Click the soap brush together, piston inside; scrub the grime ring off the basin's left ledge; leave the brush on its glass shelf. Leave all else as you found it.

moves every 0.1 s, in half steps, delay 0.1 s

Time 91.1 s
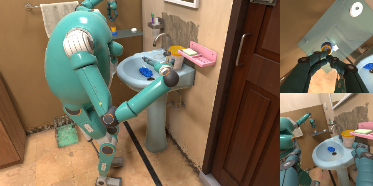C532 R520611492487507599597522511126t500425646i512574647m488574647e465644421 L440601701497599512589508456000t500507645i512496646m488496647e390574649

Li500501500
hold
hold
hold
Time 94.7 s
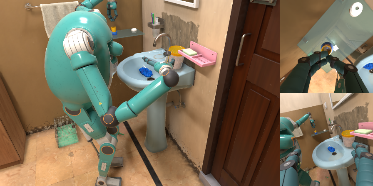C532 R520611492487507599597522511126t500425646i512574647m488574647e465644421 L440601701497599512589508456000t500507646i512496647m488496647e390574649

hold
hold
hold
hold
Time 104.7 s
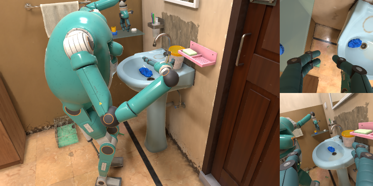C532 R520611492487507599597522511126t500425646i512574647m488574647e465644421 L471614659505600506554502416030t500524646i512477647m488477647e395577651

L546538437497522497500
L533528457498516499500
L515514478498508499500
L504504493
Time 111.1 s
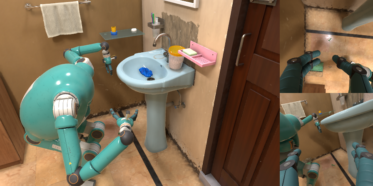C532 R471689488487507599597523511126t500425646i512574647m488574647e418719404 L430699642507600504541501409030t500524646i512477647m488477647e353654640

R500542500e504544493 L500542500e499538488
R500540500e504544493 L500540500e497538488
R500540500e504542493 L500540500500500498500e497538488
R500540500e504540493 L500540500e497536486
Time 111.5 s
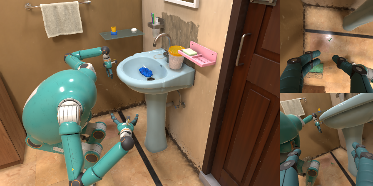C532 R470698488487507599597523511126t500425646i512574647m488574647e419728402 L430708642507600504540500409030t500524646i512477647m488477647e353662638

R500538500500500498500e504540491 L500538500e499532488
R500536500e504538491 L500538500e499530488
R500534500e504536491 L500536500e499528488
R498530500e506534490 L500530500e499526488
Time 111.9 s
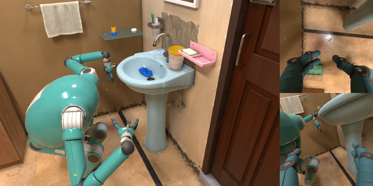C532 R470707488488507599597522511126t500425646i512574647m488574647e420739400 L430717642508600503540500409030t500524646i512477647m488477647e352671634

R498524500e508530490 L498524500e499522488
R500518500e504520491 L498518500e497510488
R500512500e501508494 L500512500e496500493
Re497500497 Le497496497
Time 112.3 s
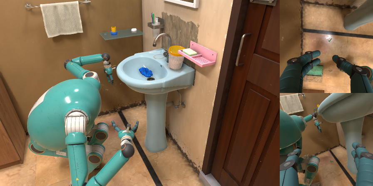C532 R470710488488507599597522511126t500425646i512574647m488574647e421743398 L430721642508600503540500409030t500524646i512477647m488477647e352674632

R500502500 L500502500
hold
R500502500
hold
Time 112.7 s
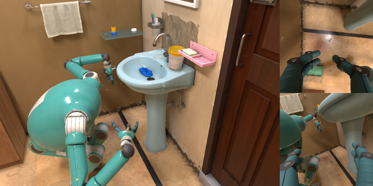C532 R470711488487507599597522511126t500425646i512574647m488574647e421743397 L430721642508600503540500409030t500524646i512477647m488477647e352673632

L500504500t500499500
L502520500500504500500i500501500m500501500
L505542497500506502500
L510570491501510504500
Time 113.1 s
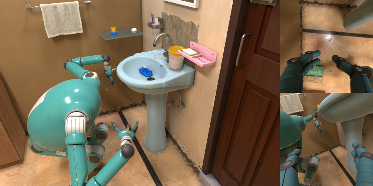C532 R470711488487507599597522511126t500425646i512574647m488574647e421743397 L430724642507600503539500408029t500523646i512477647m488477647e352674632

L514592488501516504500
L514602488499518506500
L512604489499518506500
L512604489499518506500
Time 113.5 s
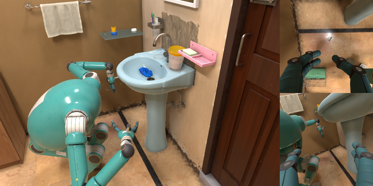C532 R470711488487507599597522511126t500425646i512574647m488574647e421743397 L433744640504600502528501404028t500523646i512478647m488478647e355680636

L514602488501518506500
L514602488501518506500
L514604488499518504500
L514604488499518504500
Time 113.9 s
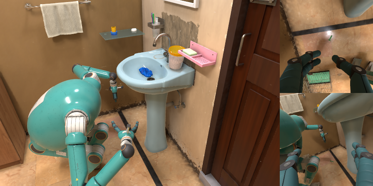C532 R470711488487507599597522511126t500425646i512574647m488574647e421743397 L436769637499600502513502401028t500523646i512478647m488478647e365690642

L514602488499518506500
L511602487499516506500
L511604487499516506500
L513604486499518506500
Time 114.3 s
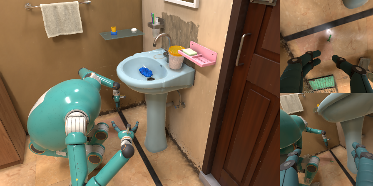C532 R470711488487507599597522511126t500425646i512574647m488574647e421743397 L439788635496600502502502400028t500523646i512478647m488478647e373698645

L513602486501518504500
L512602489501518504500
L511602487499518506500
L513602486499518506500e548568484
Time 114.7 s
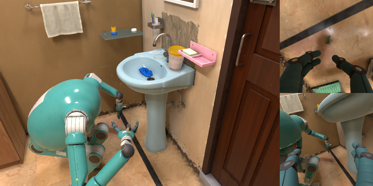C532 R470711488487507599597522511126t500425646i512574647m488574647e421743397 L442811633492600503489502401028t500523646i512478647m488478647e383712645

L513602486499518504500e546568478
L513602486499516504500
L512600489499516506500
L506592492501512504500
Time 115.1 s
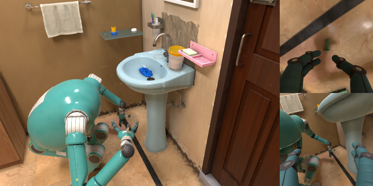C532 R470711488487507599597522511126t500425646i512574647m488574647e421743397 L445836630487599503475500403028t500523646i512478647m488478647e396731638

L499582496500508502500
L495564497
L496542499
L496522501
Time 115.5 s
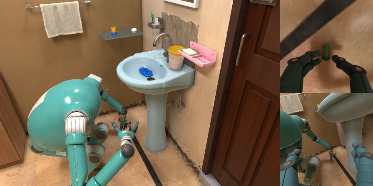C532 R470711488487507599597522511126t500425646i512574647m488574647e421743397 L444850630486599504471500404028t500523646i512478647m488478647e400740632

hold
hold
hold
L500518500t500498500i500502500m500502500
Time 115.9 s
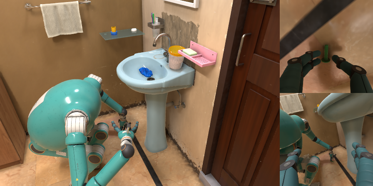C532 R470711488487507599597522511126t500425646i512574647m488574647e421743397 L444851630486599504471500404028t500523646i512478647m488478647e400740631

L502536501t500496499
L502538500t500499500
L498528500
L496524501
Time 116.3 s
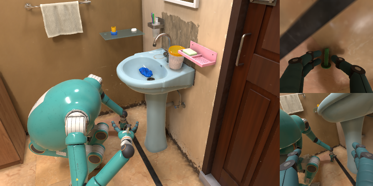C532 R470711488487507599597522511126t500425646i512574647m488574647e421743397 L445858630486599504472500404024t500521645i512480646m488480647e402744628

L496522501
L498514500
hold
hold
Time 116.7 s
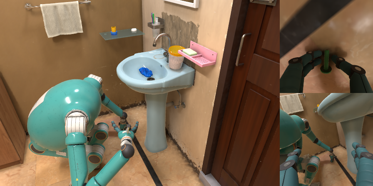C532 R470711488487507599597522511126t500425646i512574647m488574647e421743397 L444861630486599504472500404024t500521646i512481646m488480646e404746626

Lt500496500i500503501m500504500
Lt500495500i500504501m500505500
Lt500495500m500505500
R500500500 Lt500495500i500505500m500505500
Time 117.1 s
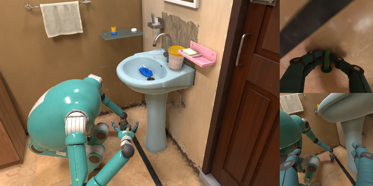C532 R470711488487507599597522511126t500425646i512574647m488574647e421743397 L444861631487599504472500404017t500517646i512482647m488484647e404746626

Lt500495500i500506500m500505500
Lt500495500m500505500
Lt500495500i500506500m500505500
Lt500500499i500507499m500500499
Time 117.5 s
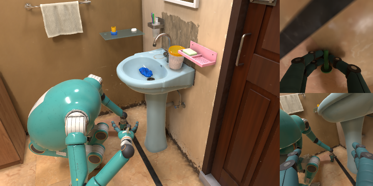C532 R470711488487507599597522511126t500425646i512574647m488574647e421743397 L444861631487599505472501404010t500513646i512484647m488487647e404746626

Lt500501499i500508499m500500499
Li500504499
Lt500494499m500504499
Lt500490497i500505497m500507498
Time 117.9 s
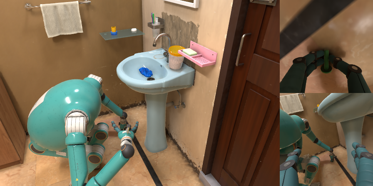C532 R470711488487507599597522511126t500425646i512574647m488574647e421743397 L444861631487599505472501404010t500514645i512486647m488487646e404746626

Lt500489496i500507497m500508497
Li500508497m500508497
Lm500509497
Lt500492497
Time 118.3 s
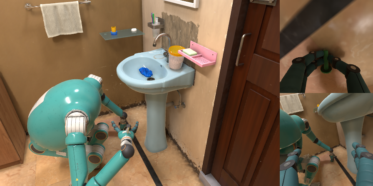C532 R470711488487507599597522511126t500425646i512574647m488574647e421743397 L444861631487599504472500404007t500511645i512486647m488488646e404746626

hold
L497500497
L497492497
L500480498
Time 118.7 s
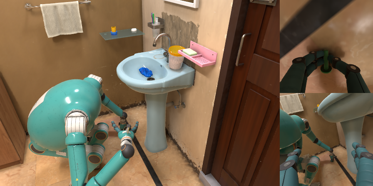C532 R470711488487507599597522511126t500425646i512574647m488574647e421743397 L444861630486599504472500404007t500511645i512487647m488488646e404746626

L500462502t500492497i500506498m500507497
L501446504501498496500t500494498i500505499m500506498
L502426510499494488500e455446542
L503410514499492478500e442430547
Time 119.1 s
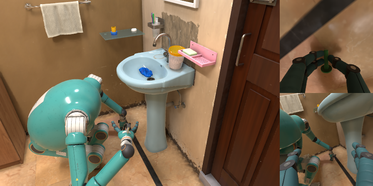C532 R470711488487507599597522511126t500425646i512574647m488574647e421743397 L444849631490599504473501404007t500512646i512487647m488488647e397738632

L502400516497490472500t500492497m500507498
L502398516497488470500t500491496m500508497
L504398517499488469500i500507497
L504396517499488469500t500491496
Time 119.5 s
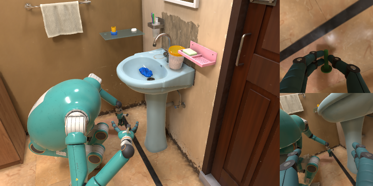C532 R470711488487507599597522511126t500425646i512574647m488574647e421743398 L445830634509600503481505402007t500511646i512487647m488488647e385726639

L504396517498488467500
L504398517498488467500i500506498
L503398520499488469500
L503396520499490469500
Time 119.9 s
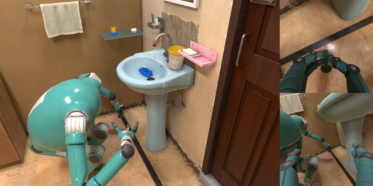C532 R470711488487507599597522511126t500425646i512574647m488574647e421743398 L447804637533594504491507401007t500511646i512487647m488488647e366707638

L504396517498490467500e437434476
Re500502500 L504398517498488467500e441438471
L505398519500488467500e444442466
L503396520500488467500e450440465
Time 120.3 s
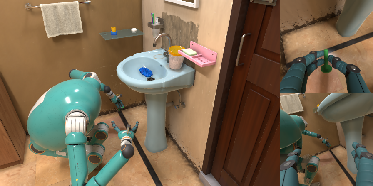C532 R470711488487507599597522511126t500425646i512574647m488574647e421743398 L448785640551586506499507400007t500511646i512487647m488488647e356696634

L503396520498488467500
L504398517498488467500
L504398517500488467500
L502398518500488467500
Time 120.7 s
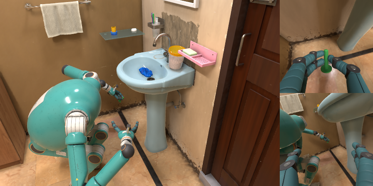C532 R470711488487507599597522511126t500425646i512574647m488574647e421743398 L449759644571569511511505401007t500511646i512487647m488488647e345680625

L504398517499488469500m500509496
L506402515499490469500
L503422514500492475500
L502444510500494482500
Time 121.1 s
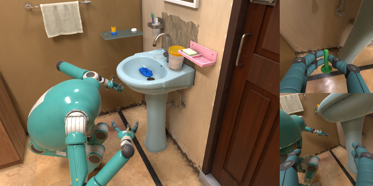C532 R470711488487507599597522511126t500425646i512574647m488574647e421743398 L450740647582555516518501402007t500511646i512487647m488489646e341670620

L501472504t500493497i500505498m500508497
L500492502t500494498i500504499m500507498
L500500500500500498500
Lm500507497
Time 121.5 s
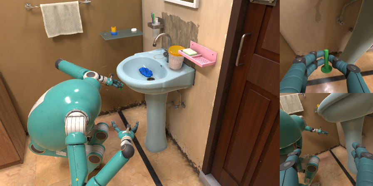C532 R470711488487507599597522511126t500425646i512574647m488574647e421743398 L451735648585550517520500402007t500512646i512487647m488489647e341666618

hold
hold
R500496500 L500498500
R500490500e499488496 L500492500e496498499
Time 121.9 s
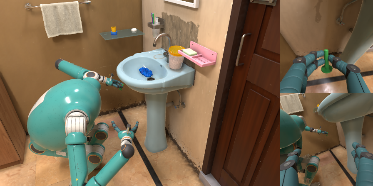C532 R470711488487507599597522511126t500425646i512574647m488574647e421743398 L451735648585549517520500402007t500512646i512487647m488489646e341666618

R500484500e499478494 L500484500e494494499
R498478500501500498500e497472497 L500476500e492490502
R498470500e498466499 L500470500e490488502
R500464500e498458499 L500464500e486486501
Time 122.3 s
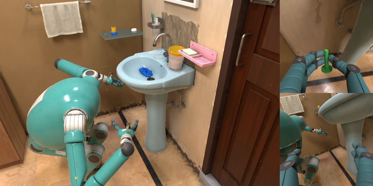C532 R470705488487506599597521511126t500425646i512574647m488574647e421737397 L451730648585549517520500402007t500512646i512487647m488489646e339663618

R500458500e498454499 L500460500e484484502
R500452500e500450498 L500454500e484480502
R500446500e501448498 L500448500e484476502
R500450500e500450500 L500450500500500498500e484482500
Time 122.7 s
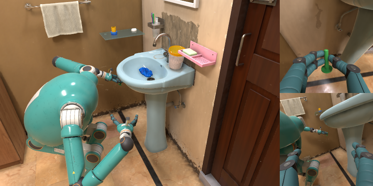C532 R470695488487506599597521511126t500425646i512574647m488574647e421726396 L451719648585549517520500402007t500512646i512487647m488489646e336659618

R500458500e497454503 L500458500e484492500
R500460500e495454503 L500460502e486492501
R500460498e495454503 L500460500e486490501
R498458500e495454503 L500458500e488488501
